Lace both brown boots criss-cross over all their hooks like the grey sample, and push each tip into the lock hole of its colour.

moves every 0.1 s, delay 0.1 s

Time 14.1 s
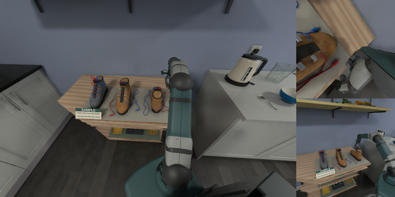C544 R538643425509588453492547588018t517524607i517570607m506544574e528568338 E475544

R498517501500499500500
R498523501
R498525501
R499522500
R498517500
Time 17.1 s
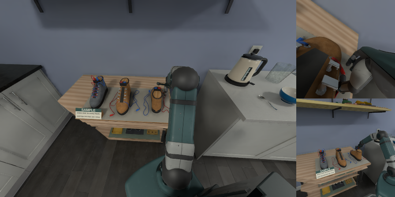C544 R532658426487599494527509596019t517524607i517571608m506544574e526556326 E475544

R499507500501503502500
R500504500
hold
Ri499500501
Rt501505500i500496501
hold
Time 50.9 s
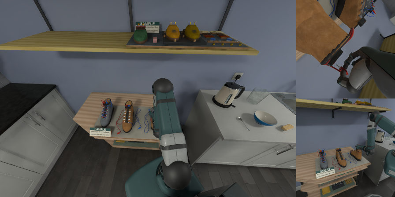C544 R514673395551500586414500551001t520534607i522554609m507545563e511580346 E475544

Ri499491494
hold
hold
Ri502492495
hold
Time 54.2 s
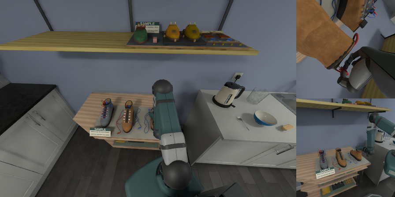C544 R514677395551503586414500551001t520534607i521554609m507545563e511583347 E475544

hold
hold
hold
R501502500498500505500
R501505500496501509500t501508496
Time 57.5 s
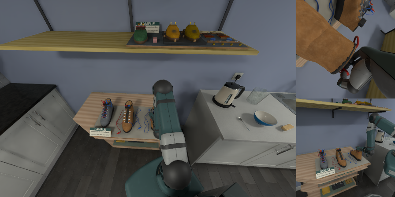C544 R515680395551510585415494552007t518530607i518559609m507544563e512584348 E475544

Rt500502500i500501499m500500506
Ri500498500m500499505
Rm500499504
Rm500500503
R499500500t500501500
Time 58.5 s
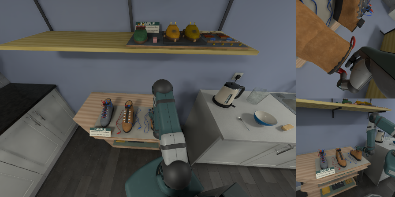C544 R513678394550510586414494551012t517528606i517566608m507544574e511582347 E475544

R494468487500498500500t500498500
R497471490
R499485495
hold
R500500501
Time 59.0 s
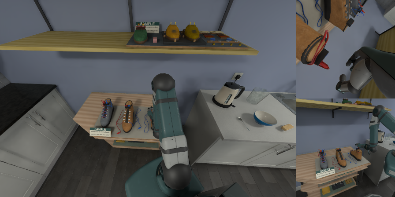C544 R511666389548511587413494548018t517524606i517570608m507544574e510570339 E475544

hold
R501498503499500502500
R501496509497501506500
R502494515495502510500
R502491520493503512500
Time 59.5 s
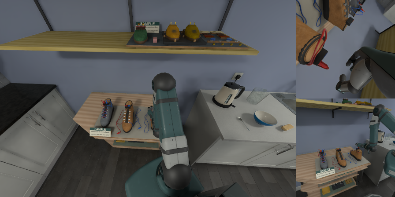C544 R511666390548514587413492549018t517524606i517570608m507544574e511568337 E475544

R502491523491503514500
R501491525490504515500
R500493525489504515500
R499494525488504515500
R498496525488505515500
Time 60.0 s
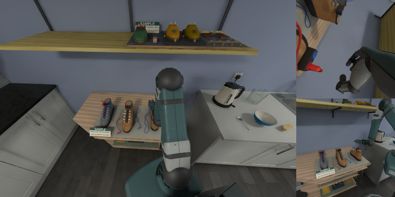C544 R512663402547538580420480557018t517524606i517570608m507544574e514558328 E475544

R496498526488505514500
R495501525488505514500
R494504524488505514500
R493507523488506513500
R491508522487506513500
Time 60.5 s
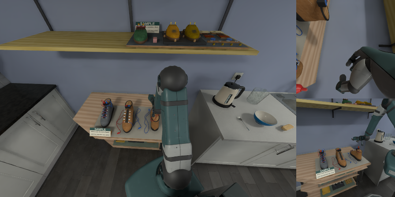C544 R510663414540565565432474569018t517524606i517570608m507544574e515554324 E475544

R490510521487506513500
R491512520488507512500
R492515518488507512500
R492516517487508511500
R493517514487509511500
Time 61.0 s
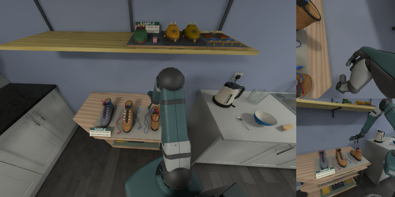C544 R506670424529585543447477581018t517524606i517570608m507544574e514558328 E475544

R494518513487509511500
R495519512488510510500
R496520511488510509500
R497521509488511509500
R498521508488511509500
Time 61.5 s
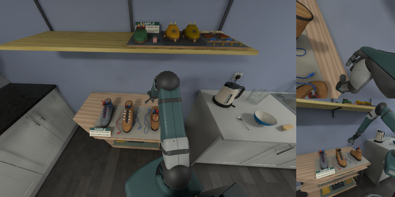C544 R502680430517597518465489593018t517524606i517570608m507544574e513566336 E475544

R498522508488512508500
R499522507488512508500
R499522506488512507500
R499521505488513507500
R500522505488513506500
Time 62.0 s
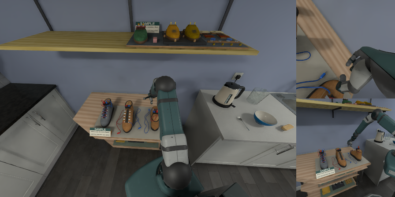C544 R501692433504600494486507599018t517524606i517570608m507544574e513577344 E475544

R500522505488513506500
R500522505489513505500
R500521505489514505500
R500521504489514504500
R500521505489514504500
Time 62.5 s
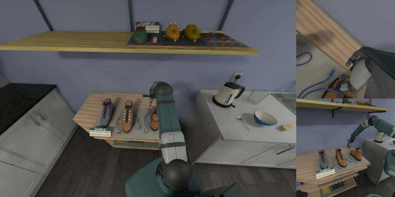C544 R500703435490596473508528596018t517524606i517570608m507544574e513591351 E475544

R500519505490512503500
R501516504492510502500
R501510502495507501500
R500505501
hold
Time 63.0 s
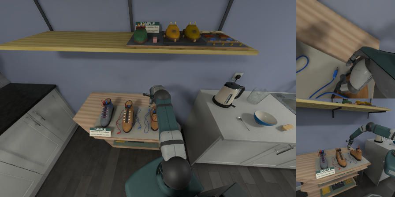C544 R500712436479590461525543587018t517524606i517570608m507544574e513605355 E475544

R500500500500500500500
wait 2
R499507496
R497514491500499500500
R496519489
R497520491500499500500
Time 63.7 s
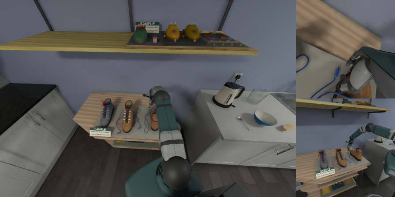C544 R499715434479590461526544586018t517524606i517570608m507544574e513607355 E475544

R498519494
R498515497
R493509499500499500500
R488503500500498500500
R484501497500497500500
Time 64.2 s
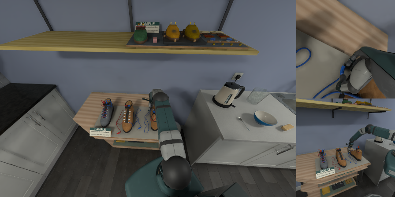C544 R497723432479590461524544587018t517524606i517570608m507544574e512610356 E475544

R483501494500497500500
R484501491500497500500
R487500489500497500500
R492494491501498500500
R498486497503498500500
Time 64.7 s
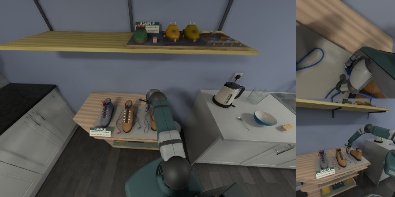C544 R490723429481590460520543588018t517524606i517570608m507544574e508608355 E475544

R505478506509497500500
R512475511513496500500
R516473515516496500500
R517474517517496499500
R514478516515497499500
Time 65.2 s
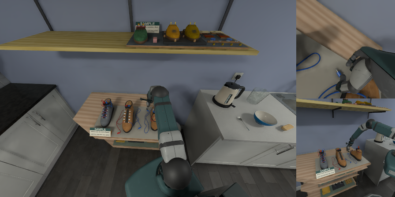C544 R494713432483595475515527595018t517524606i517570608m507544574e510596352 E475544

R511483512511498499500
R506491506506499499500
R502497502
R500500500
hold
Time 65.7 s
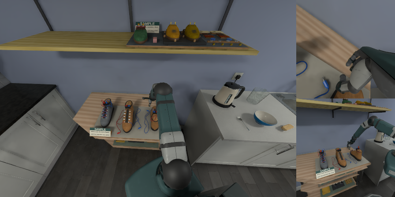C544 R498706438485598491512511599018t517524606i517570608m507544574e512590350 E475544

R500501500
R499506497500499500500
R497512494
R495518491500498499500
R494522490500497499500
R493524488499497499500
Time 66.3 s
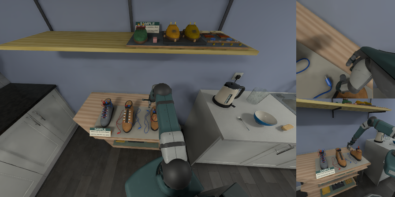C544 R497710436486599491510511599018t517524606i517570608m507544574e512592351 E475544

R493525487499498499500
R494522490500498500500
R495520492500498500500
R497516496
R498513498499499500500
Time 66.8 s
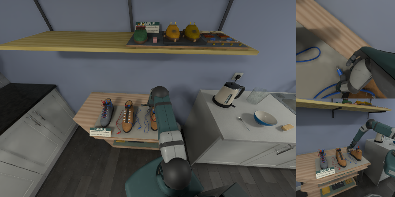C544 R494722431487599490506511599018t517524606i517570608m507544574e510598353 E475544

R499509499
R500507499
hold
R500502500500500500500
Rt501505500i501495500
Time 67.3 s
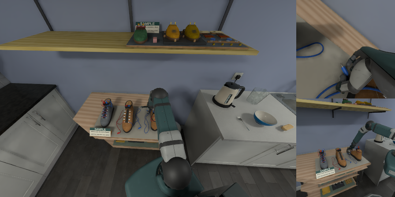C544 R494726430488599489506512599018t517524606i517570607m507544574e509601354 E475544

R500502499
R500502499
Ri500496501
Rt500501500i500496501
Rt500502500i500496501
Rt500503500i501495500
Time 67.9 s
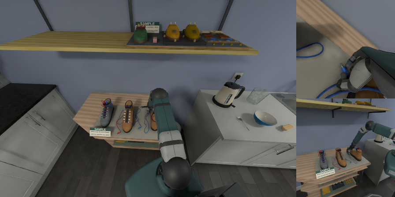C544 R494726430488599489506511599010t518529606i518565608m507544574e509601354 E475544

Rt500503500i501495500
Rt500503500i501495500
Rt500503500i500495500
Rt500498500i500498500
Rt500501498i500497498m500500499
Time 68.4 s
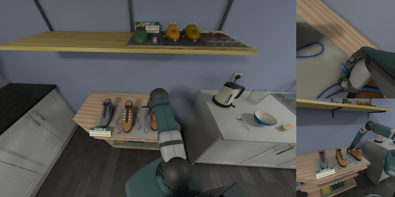C544 R494726430488599489506512599004t518533607i519559608m507544574e509601354 E475544

Rt501506496i501494496m500500497
Rt501510495i502491495
Rm500500497
Rt501509497i502492497m500500497
Ri501491497m500500497
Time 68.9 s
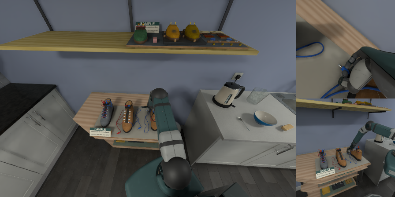C544 R494726430488599489506512599000t518535605i519556606m507544571e509601354 E475544

Ri501491496m500500497
Rt501509496i501490495m500500497
hold
Rm500500497
hold
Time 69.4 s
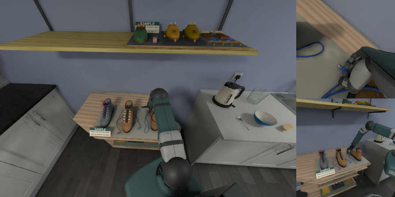C544 R494726430488599489506512599000t518535606i520556607m507544567e509601354 E475544

hold
Rm500501498
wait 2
R496499503501502502500
R492497506502505504500
R487495509504508507500
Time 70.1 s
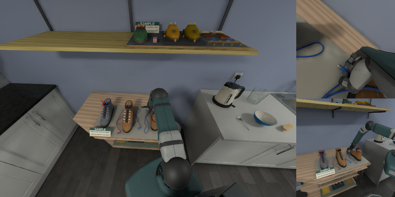C544 R493726430487599489506511599000t517535606i520556608m507545563e509601354 E475544

R484495511505510509500t502508497i501492495
R482497513506511510500t502504499i500495497m500500499
R481499514506511511500t501503499
R482503513505511511500
R483505512505510511500i500496498
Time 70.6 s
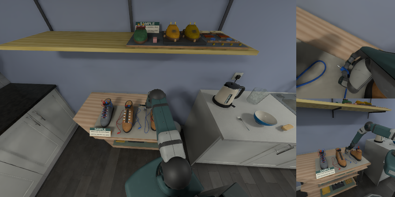C544 R485724437471596501522505597001t518535606i519556608m507545562e506604354 E475544

R486506510504508509500t500501499i500499499
R489505507503506507500t500499500i500501500
R494503504502503504500t500497500i500503500
Rt500495500i500505500
R499501501t500493502i500508500m500499505
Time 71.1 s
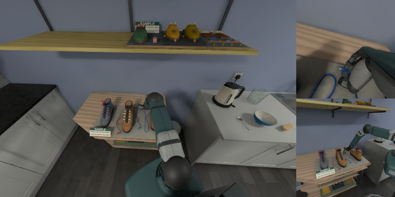C544 R478726442458590512534504594003t518533606i519557608m507545562e503610355 E475544

R499501501t500499501i500497501m500499512
Rt499500500i500496501
R498501500i500495500
Ri500494500
Ri500495500
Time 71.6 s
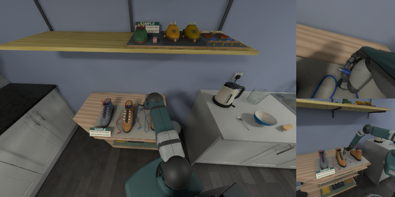C544 R477726442458590512534503594006t517530607i519557608m507544573e503610354 E475544

Ri500495500
Rt501502499i500499498
Rt501507498i501496497m500500498
Rt502511496i502493495m500500497
Rt500507497i501494497
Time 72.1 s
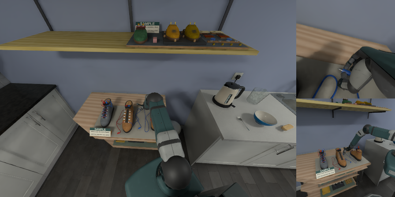C544 R477726442458590512534503594003t518531606i519554607m507544574e503610354 E475544

Rt500506497i501493496m500500497
Rt500507496i501491495m500500497
Ri502490494m500500497
Rt500506498i501493496
Rt500502499i500497498m500500501
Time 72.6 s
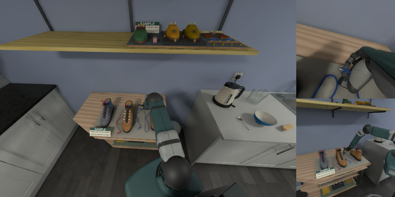C544 R477726442458590512534503594001t518534606i520555608m507544569e503610355 E475544

Rt500499500i500501500m500500502
Rt500496500i499503500
Rt499494500i499505500
Rt499493501i498509500m500500502
Ri498510500m500500503
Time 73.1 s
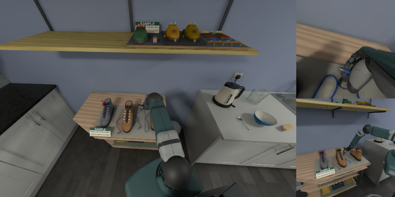C544 R477726442458590512534503594005t518530606i519557607m507544570e503610354 E475544

Rt500497500i498509500m500500503
Ri499506501m499500502
Rt500501499i500500501m499500502
Rt500505498i501495499m500500499
R502501500t500509497i501491497m500500497
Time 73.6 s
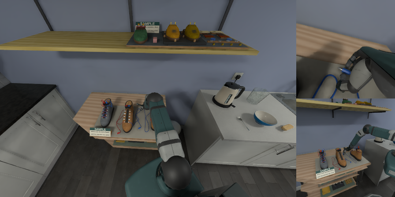C544 R477726442458590512534503594014t518526606i518566607m506544573e503610355 E475544

R504501499t500509497
Rt501507498i501493498m500500497
Rt501506499i501495499m500500497
Rt500502500i500497500m500500497
Rt500501501i500498501m500500497
